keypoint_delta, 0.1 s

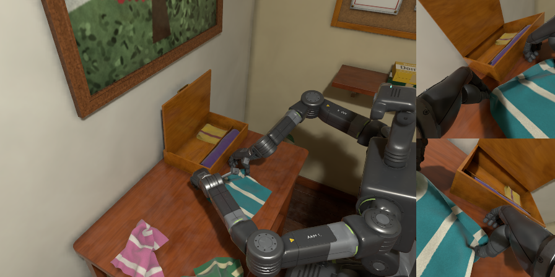R 140 968 994, -2 100 2, -73 -3 68, 62, tips 16 3 123, 21 80 125, 4 80 125, -13 81 122, -28 83 109. L -4 930 864, 9 96 28, 49 20 -85, 0, tips 10 -43 125, 19 -48 125, 3 -50 127, -12 -47 122, -28 -49 109. Camera 982, 0 62 78, 100 0 0

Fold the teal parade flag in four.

R498501503495500505505500495t499509500i500500500m500499500r500500500l500500500 L500500500502502497497500505t507476490i501513494m501509495r500500500l501500500
